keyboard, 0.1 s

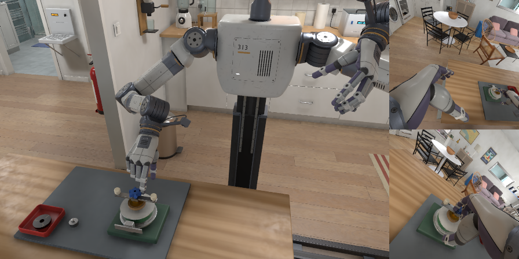R -143 571 610, -5 97 -23, -21 -24 -95, 46, tips 15 3 124, 16 85 126, 7 43 74, -10 40 66, -21 39 60. L 306 277 610, -74 67 6, -8 -18 98, 96, tips 15 12 123, 21 -106 124, 4 -106 125, -13 -107 122, -28 -104 102. Base. Camera 702, -1 54 84, 100 1 0

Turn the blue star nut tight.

R> a5 s4 z3 index 0 1 0
